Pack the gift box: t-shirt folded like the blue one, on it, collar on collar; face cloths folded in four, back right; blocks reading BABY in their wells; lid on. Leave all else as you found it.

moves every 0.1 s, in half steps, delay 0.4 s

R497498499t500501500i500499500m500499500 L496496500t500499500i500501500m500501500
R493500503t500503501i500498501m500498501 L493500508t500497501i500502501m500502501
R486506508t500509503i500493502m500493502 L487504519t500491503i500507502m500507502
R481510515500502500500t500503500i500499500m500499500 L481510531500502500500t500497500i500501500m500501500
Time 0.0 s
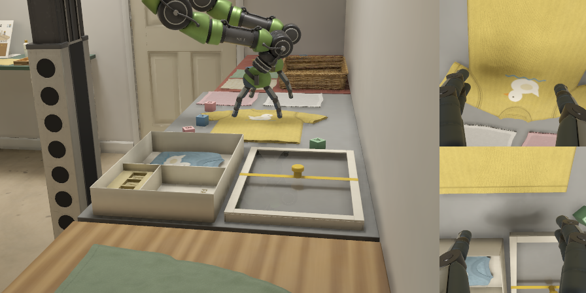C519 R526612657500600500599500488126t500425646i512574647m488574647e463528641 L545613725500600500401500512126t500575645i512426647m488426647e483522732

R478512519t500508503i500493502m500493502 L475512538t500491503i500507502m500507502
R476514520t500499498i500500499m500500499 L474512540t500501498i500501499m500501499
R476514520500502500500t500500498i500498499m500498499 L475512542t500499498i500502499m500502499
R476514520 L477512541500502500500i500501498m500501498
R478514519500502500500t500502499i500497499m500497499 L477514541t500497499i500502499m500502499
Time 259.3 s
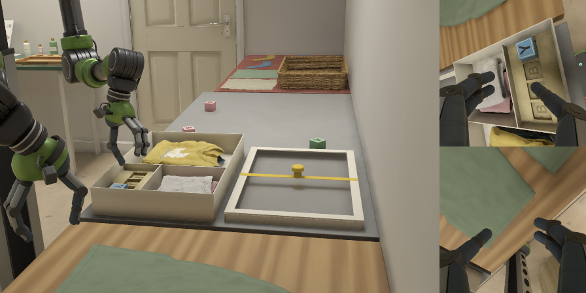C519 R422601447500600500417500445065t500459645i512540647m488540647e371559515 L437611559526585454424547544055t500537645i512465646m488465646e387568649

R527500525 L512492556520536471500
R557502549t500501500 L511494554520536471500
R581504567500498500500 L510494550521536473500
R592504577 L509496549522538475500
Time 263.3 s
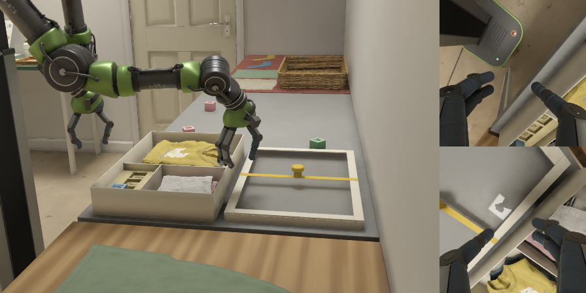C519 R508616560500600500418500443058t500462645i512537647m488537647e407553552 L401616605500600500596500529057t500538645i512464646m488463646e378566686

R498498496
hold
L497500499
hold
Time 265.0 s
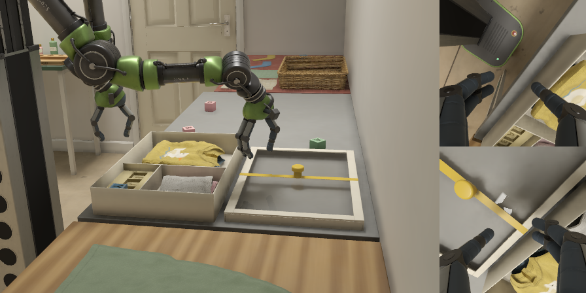C519 R523616579500600500417500444058t500462645i512537647m488537647e420553569 L416616624500600500596500529057t500538645i512464646m488463646e391566703

B530565500
B530563500
B529561499
B526557499
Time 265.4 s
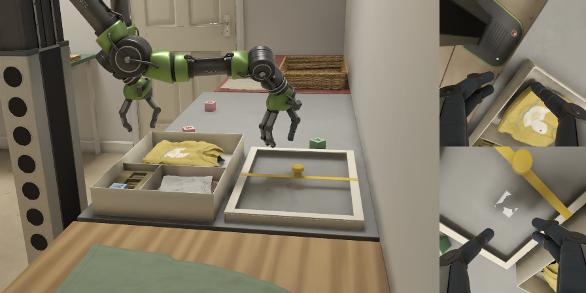C519 R541616601500600500417500444058t500462645i512537647m488537647e438553591 L434616647500600500596500528057t500538645i512464646m488463646e409566724

B524552499
B521545500
B518538500
B514531500
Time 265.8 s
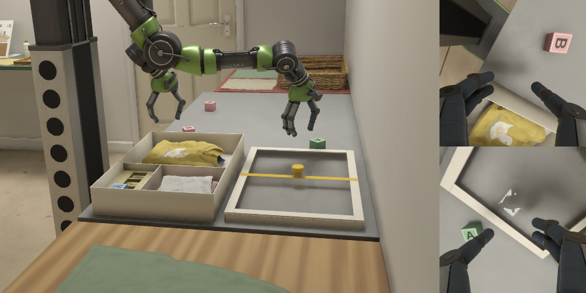C519 R559616624500600500417500444058t500462645i512537647m488537647e456553614 L452616670500600500596500528057t500538645i512464646m488463646e428566748

B511523500
B507514500
hold
hold
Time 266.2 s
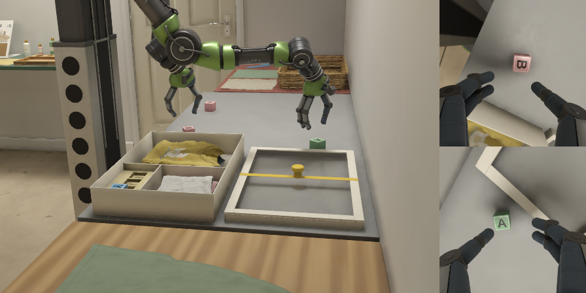C519 R572616640500600500417500444058t500462645i512537647m488537647e469553631 L465616686500600500596500528057t500538645i512464646m488463646e441566764

hold
hold
hold
hold
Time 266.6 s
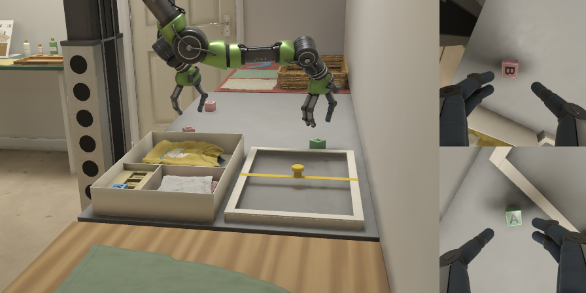C519 R575616644500600500417500444058t500462645i512537647m488537647e474553636 L469616690500600500596500528057t500538645i512464646m488463646e446566770

R500514504500502500500i500499500m500499500 L497514503500502500500
R497528503500506500500 L493528503500506500500t500499500i500501500m500501500
R495540504500508500500t500504500i500497500m500497500 L490540502500508500500i500500501
R495544504500510500500t500501500i500499500m500499500 L491546504500510500500
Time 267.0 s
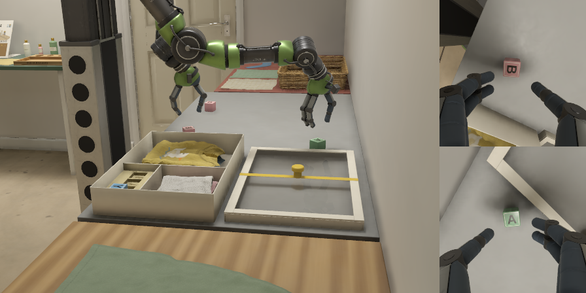C519 R575616643500600500417500444058t500462645i512537647m488537647e474553636 L468616689500600500596500528057t500538645i512464646m488463646e446566770

R498544505t500504500i500497500m500497500 L493544503t500496500i500503500m500503500
R497542503t500501500i500499500m500499500 L495542504t500500501i500501499m500500501
R497542503 L496540502t500496500i500503499m500503500
R496540502i500499500m500499500 L498540501t500499500i500501500m500500501
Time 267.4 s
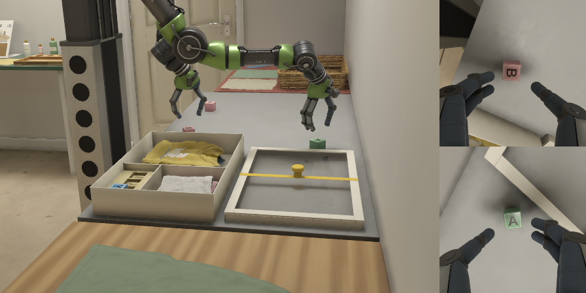C519 R575620644500600500416500446055t500464645i512536647m488536647e474553637 L468620690500600500597500525056t500537645i512464647m488464646e446565771

R497536499m500498500 L497536499t500496499i500503500m500503499
R497532499m500499500 L497534499t500499500i500500501m500501500
R497528499t500504499i500497499m500497499 L497530499t500496500i500502500m500503500
R498526501t500502500i500498500m500498500 L498528501t500501500i500501500m500501500
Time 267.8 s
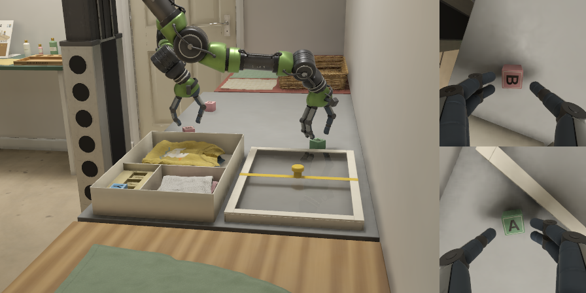C519 R575627645500600500414500448053t500465645i512535647m488535647e475552637 L467627690500600500597500523051t500534646i512466646m488466647e446565772

R498520501t500504500i500496500m500496500 Lt500501500i500501500
Rt500500501i500499500m500499500 L498510501
hold
Rt500501500i500499500m500499500
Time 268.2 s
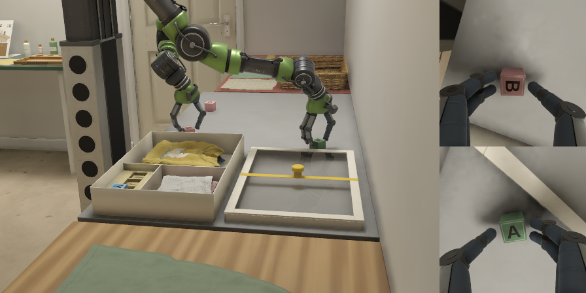C519 R575632645500600500414500448049t500467645i512533646m488533646e477551637 L467632690500600500597500523047t500531645i512468647m488468647e446565771

R497498499t500501500 Lt500496500i500503500m500503500
Lt500498500i500502500m500502500
Lt500495499i500504499m500504499
Lt500498500i500502500m500503500
Rt500504499i500497499m500497499 Lt500497500i500503500
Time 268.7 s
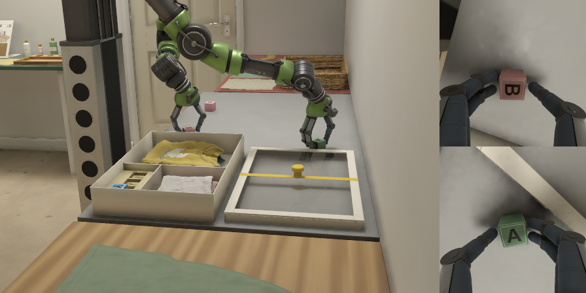C519 R575634645500600500414500448046t500468646i512531647m488531646e478550637 L467634690500600500597500523048t500533645i512468647m488468646e446565771

Rt500502500i500498500m500498500 Lt500500501i500501501
Rt500505499i500496500m500497500
Rt500500501i500501500m500501500
Rt500499500i500500501m500500501
Ri500501500
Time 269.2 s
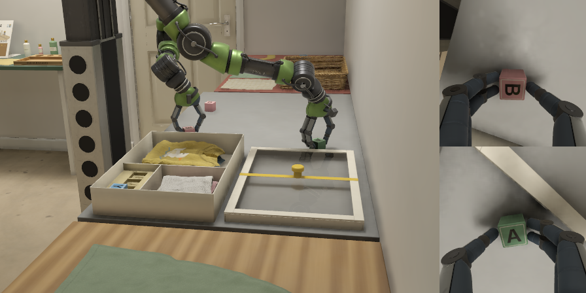C519 R575634645500600500414500448041t500470645i512529646m488529646e478550637 L467634690500600500597500523039t500528645i512472646m488472646e446565771

hold
hold
hold
Rm500500499
L499500498
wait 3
Rt500504500i500496500m500497500 Lt500495499i500505499m500504500
Ri500495500m500496500 Li500506499
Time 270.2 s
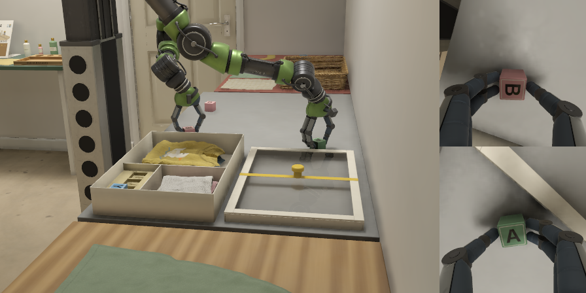C519 R575634645500600500414500448041t500471645i512528646m488528646e478550637 L467634690500600500597500523039t500529646i512472647m488472646e446565771

Rt500504500m500496500 Lt500495500i500506500m500505500
Rt500499500i500499500m500501500 Lt500498500i500502500m500501500
Rt500505499i500497499m500497499 Lt500493498i500505498m500504499
Rt500510497i500494498m500493498 Lt500488496i500509497m500508498
Rt500514496i500491498m500490498 Lt500486495i500511496m500509497
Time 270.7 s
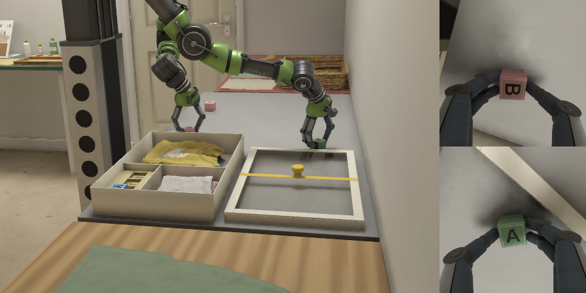C519 R575634645500600500414500448036t500473645i512526646m488527646e478550637 L467634690500600500597500523035t500527645i512474647m488474646e446565771

Ri500491498 Lt500487496i500512497m500510497
Ri500490498m500490498
hold
hold
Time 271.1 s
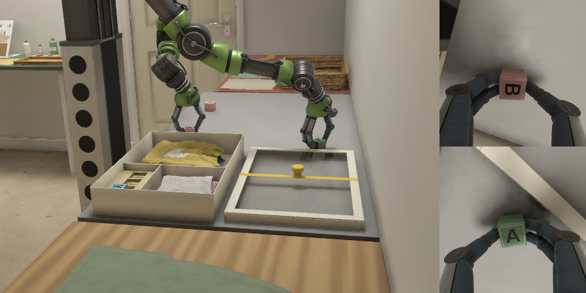C519 R575634645500600500414500448034t500474645i512525646m488526646e478550637 L467634690500600500597500523033t500525645i512475647m488475647e446565771

hold
R498470501500494500500 L498472501500492500500
R496444500500486500500 L503444503500486500500
R485424496500478500500 L516424506
R470422492500474500500 L528422509
R451428485500472500500 L546430514500500500500
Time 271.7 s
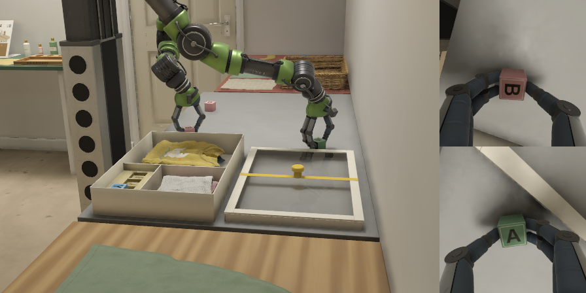C519 R575634645500600500414500448033t500475645i512525647m488526646e478550637 L467634690500600500597500523033t500525645i512475647m488475646e446565771

R435438479500472500500 L560440517500504500500
R427450474500472500500 L570450519500508500500
R421462472500472500500 L576460518499510498500
R419472471501472502500 L581470518499510498500
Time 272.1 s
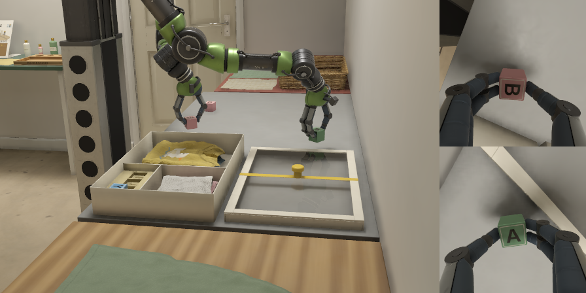C519 R572624644500600500421500439033t500475645i512525647m488526646e474553636 L470624691500600500596500529033t500525645i512475647m488475646e445565771

R416478470501470502500 L583476517501510497500
R414482471501468502500 L584480517501510497500
R413486469500466500500 L586482516501510497500
R413488469500466500500 L586486516499512498500
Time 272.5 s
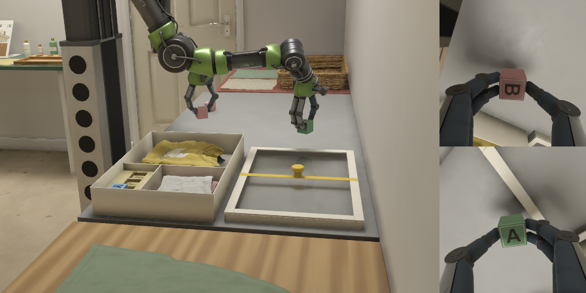C519 R562616640501600500431500428033t500475645i512525647m488526646e464559635 L481616693499600500597501525033t500525645i512475647m488475646e440565772

R413490469500466500500 L586488516499512498500
R412492470501466502500 L588490515499512498500
R412492470499466503500 L590490514501510497500
R412494470499466503500 L590492514501510497500
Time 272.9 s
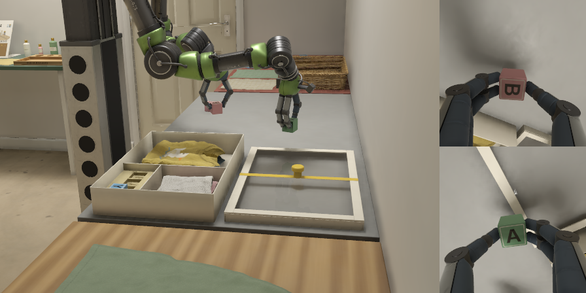C519 R549614636501600500444500417033t500475645i512525647m488526646e454563633 L494613696499600500598501520033t500525645i512475647m488475646e435565768

R413494469498466501500 L590492514501512497500
R413496469500466500500 L587494513499512498500
R419496471501468502500 L583494513499512498500
R440498479501478502500 L561496509
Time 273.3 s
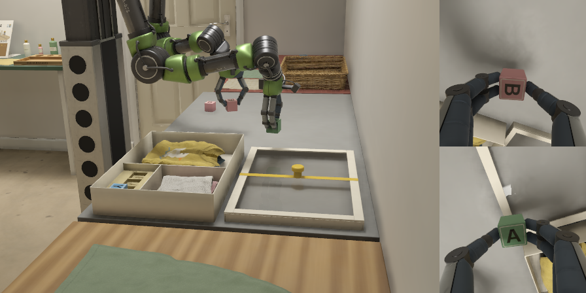C519 R537613631501600500458500409033t500475645i512525647m488526646e445566633 L506612698499600500599501514033t500525645i512475647m488475646e434567761

R465498490
hold
hold
hold
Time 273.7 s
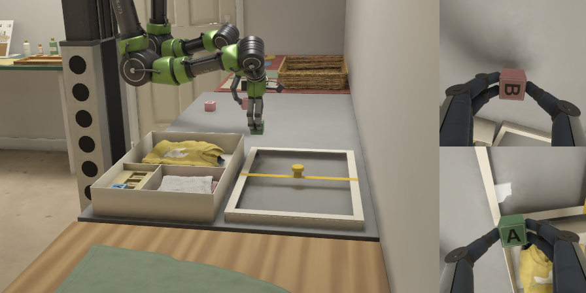C519 R522612626501600500477500403033t500475645i512525647m488526646e437568633 L522611700499600500600501507033t500525645i512475647m488475646e437568753

hold
B499499500
B496496500
B491490500
Rt500511497i500489496 B484482500
